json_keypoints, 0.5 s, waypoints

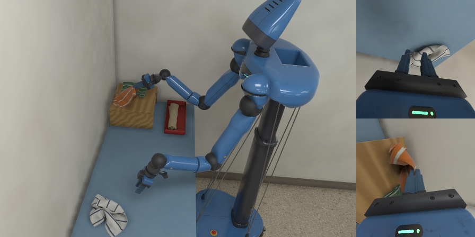R 715 -357 1121, 87 0 -50, 50 1 87, 3. L 596 401 975, 42 0 -91, -8 100 -3, 30. Base. Camera 471 1508 2245, -3 -81 -59, -100 -3 9
{"right": {"points": [611.0, -356.9, 1180.9, 709.6, -357.0, 1111.7, 720.8, -356.8, 1131.3]}, "left": {"points": [545.3, 400.7, 1083.9, 593.8, 426.0, 974.2, 597.8, 376.3, 975.9]}, "base": [0.0, 0.0, 0.000]}

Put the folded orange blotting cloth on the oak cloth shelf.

{"right": {"points": [554.1, -357.8, 1130.6, 648.4, -357.6, 1055.5, 661.0, -357.5, 1074.9]}, "left": {"points": [545.3, 400.8, 1083.8, 593.8, 426.1, 974.2, 597.8, 376.4, 975.8]}, "base": [0.0, -0.1, 0.000]}
